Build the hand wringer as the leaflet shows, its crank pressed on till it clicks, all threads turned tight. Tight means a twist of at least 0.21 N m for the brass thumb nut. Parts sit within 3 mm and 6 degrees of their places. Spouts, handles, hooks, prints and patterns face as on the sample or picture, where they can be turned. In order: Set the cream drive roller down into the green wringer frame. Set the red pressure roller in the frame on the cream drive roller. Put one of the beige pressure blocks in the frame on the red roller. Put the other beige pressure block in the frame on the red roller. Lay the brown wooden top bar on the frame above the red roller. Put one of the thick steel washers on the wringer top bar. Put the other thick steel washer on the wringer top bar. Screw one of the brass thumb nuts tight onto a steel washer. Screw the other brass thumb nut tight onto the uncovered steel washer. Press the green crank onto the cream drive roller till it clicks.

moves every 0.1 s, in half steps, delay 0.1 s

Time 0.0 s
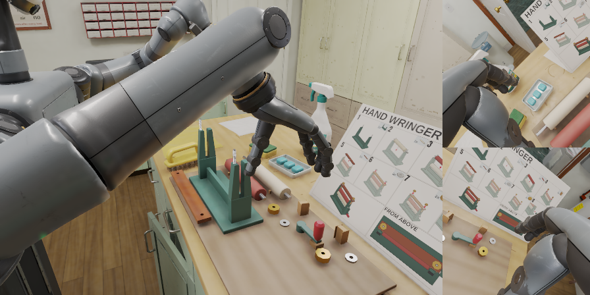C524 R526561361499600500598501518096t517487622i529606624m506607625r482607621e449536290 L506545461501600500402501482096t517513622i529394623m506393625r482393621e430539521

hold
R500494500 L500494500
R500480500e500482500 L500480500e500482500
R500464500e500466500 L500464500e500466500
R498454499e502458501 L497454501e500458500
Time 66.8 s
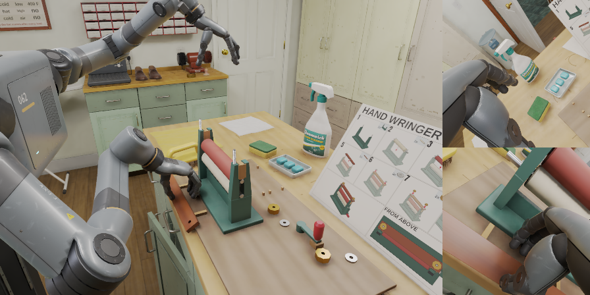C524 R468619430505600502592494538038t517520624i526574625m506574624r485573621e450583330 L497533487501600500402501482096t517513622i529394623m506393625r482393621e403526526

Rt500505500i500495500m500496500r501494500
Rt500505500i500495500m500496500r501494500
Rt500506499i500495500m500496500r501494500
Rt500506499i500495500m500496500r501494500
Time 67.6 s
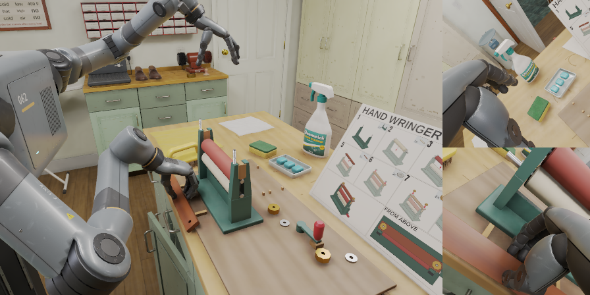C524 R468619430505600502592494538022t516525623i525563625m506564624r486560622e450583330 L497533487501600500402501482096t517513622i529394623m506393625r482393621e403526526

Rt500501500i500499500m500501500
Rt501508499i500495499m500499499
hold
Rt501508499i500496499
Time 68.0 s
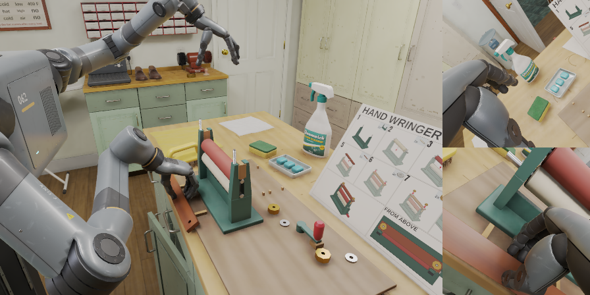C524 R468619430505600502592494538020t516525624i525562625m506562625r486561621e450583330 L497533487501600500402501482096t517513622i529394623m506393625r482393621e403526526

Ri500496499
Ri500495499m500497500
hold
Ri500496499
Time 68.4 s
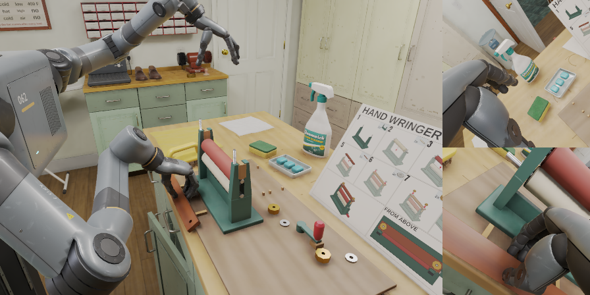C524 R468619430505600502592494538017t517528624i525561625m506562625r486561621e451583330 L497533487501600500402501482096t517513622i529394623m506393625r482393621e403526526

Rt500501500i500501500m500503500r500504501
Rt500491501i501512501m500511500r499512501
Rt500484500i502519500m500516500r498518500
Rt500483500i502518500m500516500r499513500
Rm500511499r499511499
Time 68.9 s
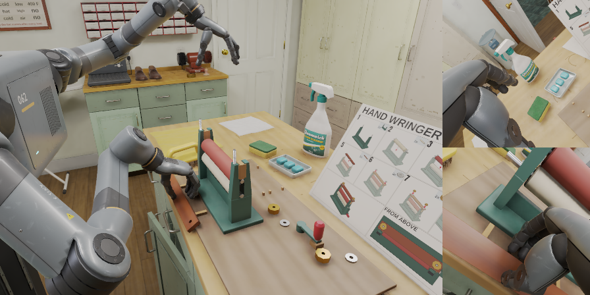C524 R468619430505600502592494538035t517521624i526572625m506572625r485573622e450583330 L497533487501600500402501482096t517513622i529394623m506393625r482393621e403526526

hold
Rt500499500
Rm500501500r500501500
hold
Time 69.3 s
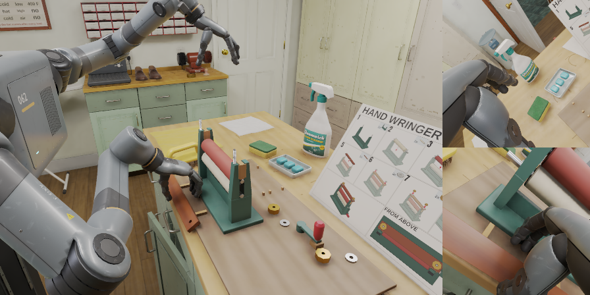C524 R468619430505600502592494538056t517510624i527582625m506583624r484583621e450583330 L497533487501600500402501482096t517513622i529394623m506393625r482393621e403526526

hold
hold
R500498500
hold
R500498500
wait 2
R496500498502500495500
R495502498506500487500
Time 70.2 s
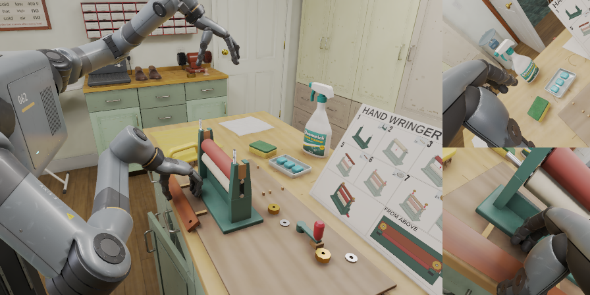C524 R469619430505600502592494538056t517510624i527582625m506583624r484583621e450583330 L497533487501600500402501482096t517513622i529394623m506393625r482393621e403526526

R494504495506500481500
R492504494508500477500
R489504495511500476500
R489506495511498476500
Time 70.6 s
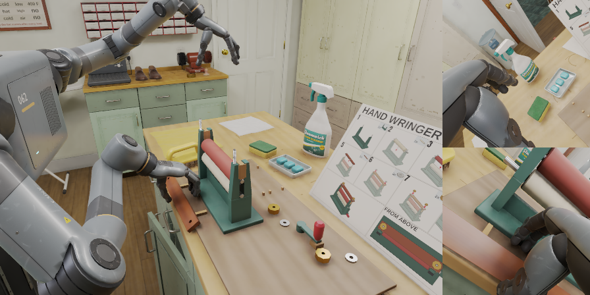C524 R467619429521598508590478537056t517510624i527582625m506583624r484583621e448585327 L497533487501600500402501482096t517513622i529394623m506393625r482393621e403526526

R492508494511498476500
R492506494510500478500
R493506497508500482500e495502496
R495504498507500485500
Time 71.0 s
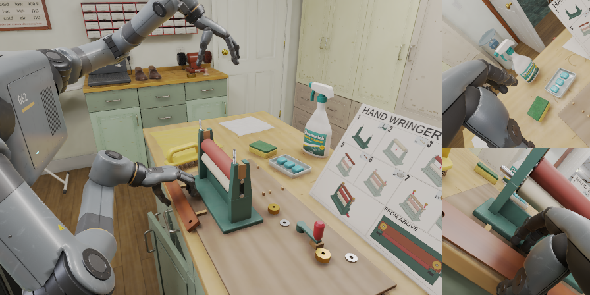C524 R466620428535592514585462536056t517510624i527582625m506583624r484583621e445586324 L497533487501600500402501482096t517513622i529394623m506393625r482393621e403526526

R496502498504500491500
hold
hold
hold
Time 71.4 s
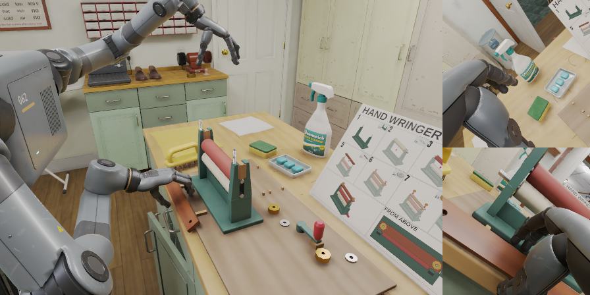C524 R466621428542589517582454534056t517510624i527582625m506583624r484583621e445586324 L497533487501600500402501482096t517513622i529394623m506393625r482393621e403526526

R500500500502500496500t500505500i500496500m500495500r500495500
R500500500501500494500
Rt500505500i500495500m500495500r500495500
Rt500504500i500495500m500495500r500495500
Rt500504500i499494500m500495500r500495500
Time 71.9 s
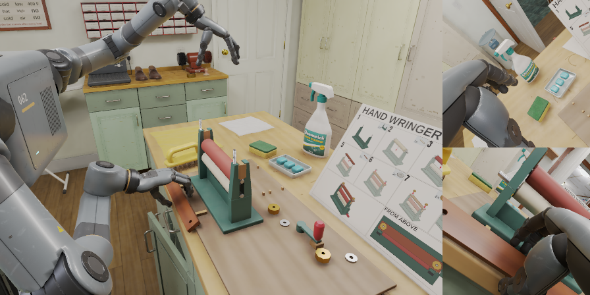C524 R466621428545588518581452534047t517515624i526578625m506578624r485579621e445586324 L497533487501600500402501482096t517513622i529394623m506393625r482393621e403526526

Rt500499500i499494500m500495500r500495500
Ri499494499m500495500r500495500
Ri499493499m500495500r500495500
Ri499494500m500495500r500495500
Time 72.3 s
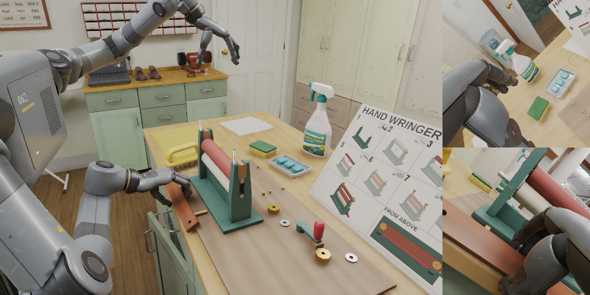C524 R466621428544588517581452534040t517515624i526571625m506572624r485572621e445586324 L497533487501600500402501482096t517513622i529394623m506393625r482393621e403526526

Rm500495500r500495500
Ri500502500m500495500r500495500
Rm500495500r500495500
Rt501511498i499494498m500499499r501494500
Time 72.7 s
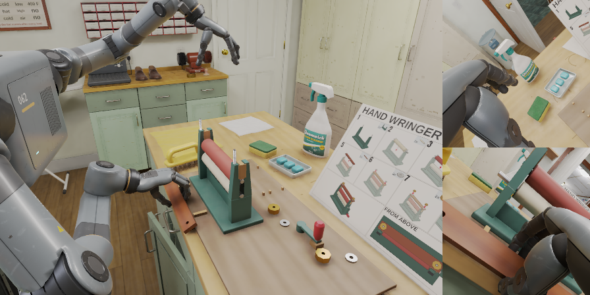C524 R466621428545588518581452534036t517514624i525567625m506566625r486566621e445586324 L497533487501600500402501482096t517513622i529394623m506393625r482393621e403526526

Rt502523496i499487497m500497498
Rt503532492i499482495m500494497r500495498
R500500500t502531492m500493497r500494498
Rt502532492i499484495m500492497
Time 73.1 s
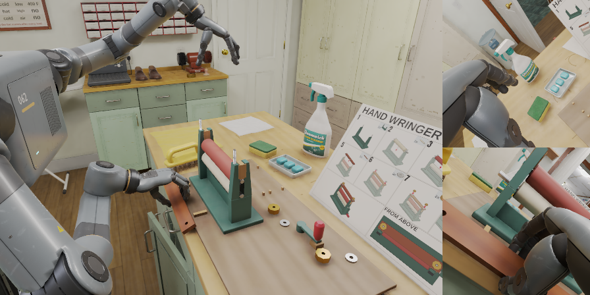C524 R466621428544588517581452534033t517516623i525565624m506565624r486564622e445586324 L497533487501600500402501482096t517513622i529394623m506393625r482393621e403526526

R500496500r500495498
R502486501
R506470501
R510454502e514488502
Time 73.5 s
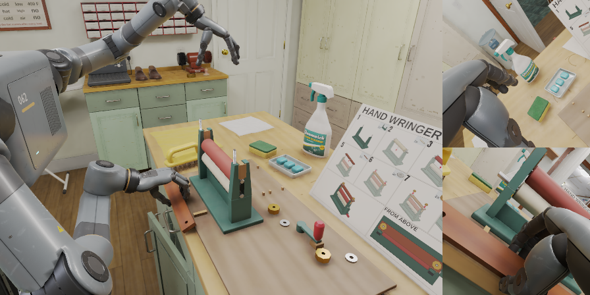C524 R466620428545588517581452534032t516516624i525565624m506565624r486564621e445586324 L497533487501600500402501482096t517513622i529394623m506393625r482393621e403526526

R513438501498500504500e520482505
R517422501498500505500e522480505
R520412500497500507500e526476510
R522408501496500509500e529474513
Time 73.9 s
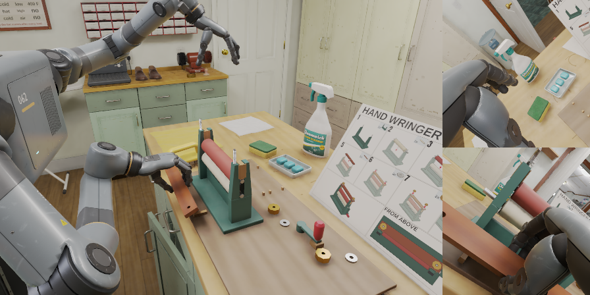C524 R469605429542589517582455535032t516516624i525565624m506565624r486564621e450581325 L497533487501600500402501482096t517513622i529394623m506393625r482393621e403526526

R522406501496500509500e531474518
R522406501497500507500e530474520
R522408499497500507500e529474524
R522408499497498507500e529472528
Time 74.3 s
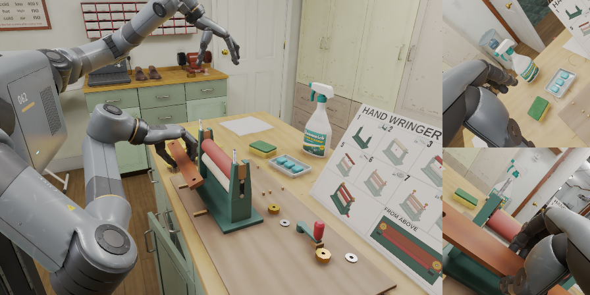C524 R474587429536592515585461536032t516516624i525565624m506565624r486564621e455577328 L497533487501600500402501482096t517513622i529394623m506393625r482393621e403526526

R529412500495498511500e530470531
R546422501492500518500e529468533
R563442502489498524500e525468531
R576468501487498529500e522472525
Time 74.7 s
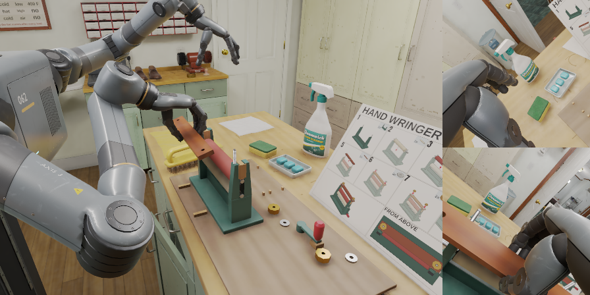C524 R480568429527596511588471538032t516516624i525565624m506565624r486564621e461570335 L497533487501600500402501482096t517513622i529394623m506393625r482393621e403526526

R574488501489498528500e515476520
R553496500494498519500
R529500500495498511500
R512500499
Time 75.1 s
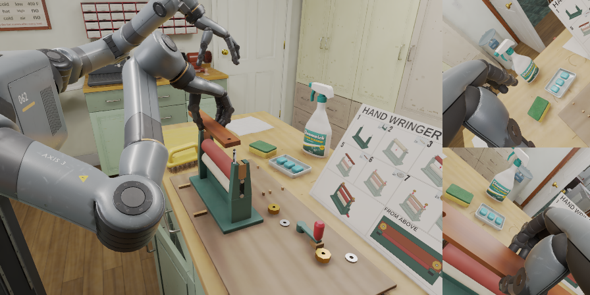C524 R495565429506600504591493542032t516516624i525565624m506565624r486564621e465565339 L497533487501600500402501482096t517513622i529394623m506393625r482393621e403526526

R503500499
hold
R500500500t503531492i499483495m500493498
hold
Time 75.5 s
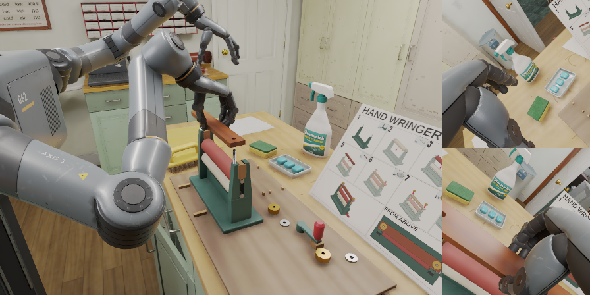C524 R496565428505600503591494542032t516516624i525565624m506565624r486564621e465565339 L497533487501600500402501482096t517513622i529394623m506393625r482393621e403526526

hold
R500504500501500503500
R502510501502500505500
R502512501503502503500
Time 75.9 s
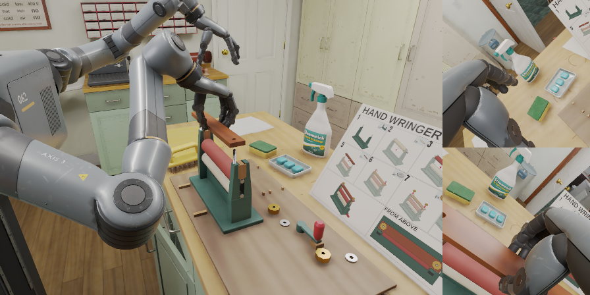C524 R496565429504600503591495542032t516516624i525565625m506565624r486564621e465565339 L497533487501600500402501482096t517513622i529394623m506393625r482393621e403526526

R502512501
R500512500502500501500
R498512499
R498518499
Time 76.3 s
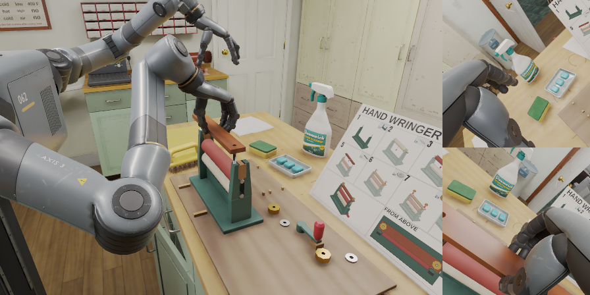C524 R496569429503600505591495541032t516516624i525565625m506565624r486564621e464567338 L497533487501600500402501482096t517513622i529394623m506393625r482393621e403526526

R500526500
R501528498
R501528498
R500522500
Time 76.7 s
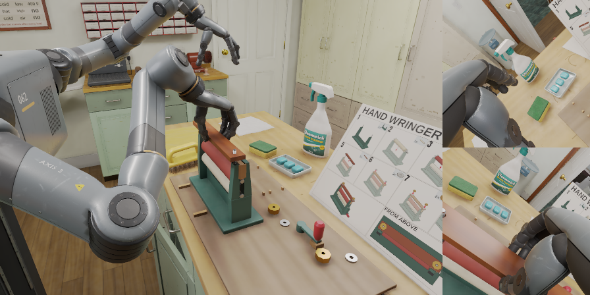C524 R496574429503600505591495541032t516516624i525565625m506565624r486564621e463569337 L497533487501600500402501482096t517513622i529394623m506393625r482393621e403526526

R500514500
R500508500
R500504500
hold
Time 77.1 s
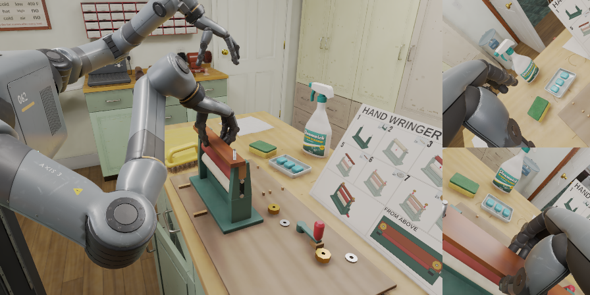C524 R496577429503600505591495541032t516516624i525565625m506565624r486564621e461571336 L497533487501600500402501482096t517513622i529394623m506393625r482393621e403526526

hold
R498502499t502516498i499491498m500497499r500498499
Rt499500500i500499500m500499500r500499500
Rt500499500i500501500m500501500r500501500
Rt500499500i500502500m500502500r500502500
Rt500499500i500502500m500503500r500503500
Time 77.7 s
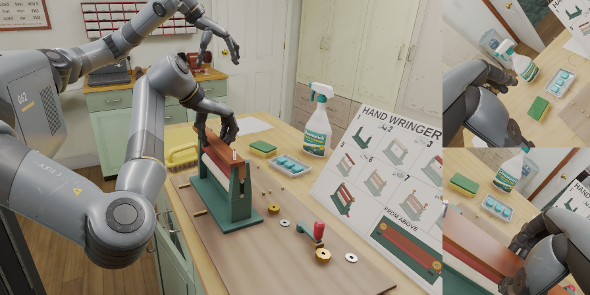C524 R496577429503600505591495541035t516514624i525566625m506565625r486564621e461571336 L497533487501600500402501482096t517513622i529394623m506393625r482393621e403526526

R501498498t500498500i500503500m500503500r500503500
R500490500t500495500i501511500m500511500r499512500
R500478500t500497500i501511500m500511500r499512500
R500462500t500501500
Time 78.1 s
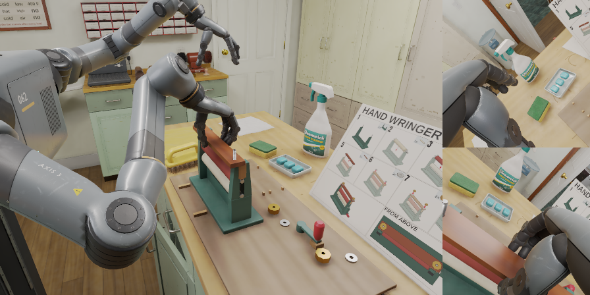C524 R496576428503600505591495541043t516511624i526571625m506571625r485570621e462571336 L497533487501600500402501482096t517513622i529394623m506393625r482393621e403526526

R500450500t500504500i500503499
R499456502
R499472502t500503500
R500486500
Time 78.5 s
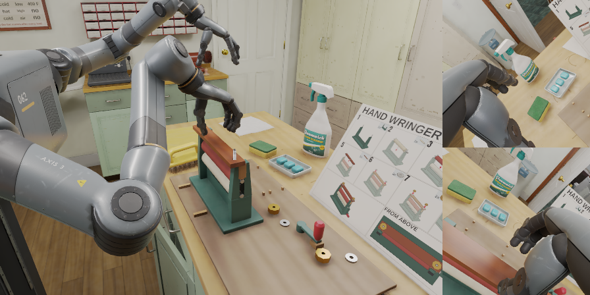C524 R496567429503600505591495541049t516513624i526579625m506579625r485579621e464567339 L497533487501600500402501482096t517513622i529394623m506393625r482393621e403526526

hold
hold
hold
Rt500499500i500501501m500499500
Rt500494501i501508502m500489495r500494498
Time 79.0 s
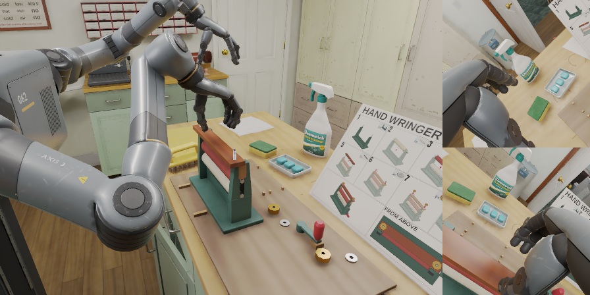C524 R496566429503600505591495541048t516514624i526579624m506579625r485579621e465566340 L497533487501600500402501482096t517513622i529394623m506393625r482393621e403526526

Rt500484500i501517501m500474481r502478488
Rt500477499i502521499m500469463r503463465
Rt501479497i502517497m500479459r502469457
Rr500486462
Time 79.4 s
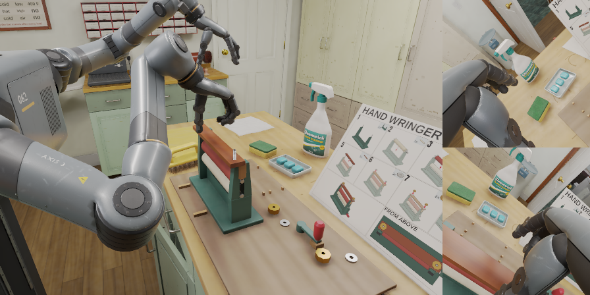C524 R496566429503600505591495541063t516495624i528600625m506548595r487546596e465566340 L497533487501600500402501482096t517513622i529394623m506393625r482393621e403526526

Rm500497490
Rt500499500m500499496
Rr500501497
hold
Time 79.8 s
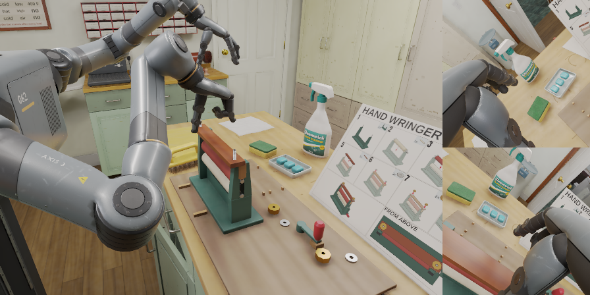C524 R496566429503600505591495541069t517487622i529601625m506543575r487540567e465566340 L497533487501600500402501482096t517513622i529394623m506393625r482393621e403526526

Rr500500499
Rt500501501i500501500
R507500494500496500500t500506502i500496500
R519500487498490499500t500511502i499490500
R541500472497478501500t500512501i499489499
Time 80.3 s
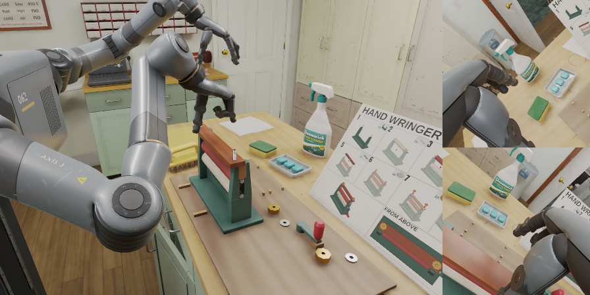C524 R497566428503600505590495543064t517490623i528598626m506543575r487540566e464566339 L497533487501600500402501482096t517513622i529394623m506393625r482393621e403526526

R562500455497466501500t499511499i499490494
R580500444497458501500t499510493i499489487
R590500437497452501500t500511487i499490485
R590512437497452501500t501511486i500497493
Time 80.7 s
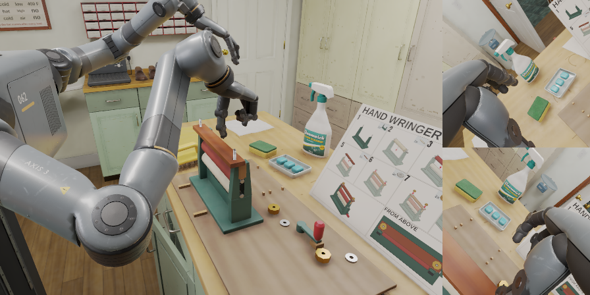C524 R514566416500600503572498569036t517509618i527579613m506543575r487540566e463564328 L497533487501600500402501482096t517513622i529394623m506393625r482393621e403526526

R585530442496454500500t500503493i500498496
R569558454496462498500t500503497i500500499
R550584468498472499500t500504501i500494497m500500499r500500499
R535602476498482499500t500502498i500499500m500501500r500500501
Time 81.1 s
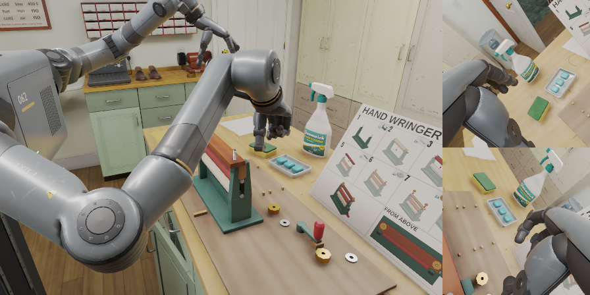C524 R528575407499600501551499586030t517514610i527578609m506543575r487540566e463562325 L497533487501600500402501482096t517513622i529394623m506393625r482393621e403526526

R529606480498486499500t500500498i500501500
R526608481498486499500t500499498r500500501
R525608483500486500500i500501500
R525602483500486500500
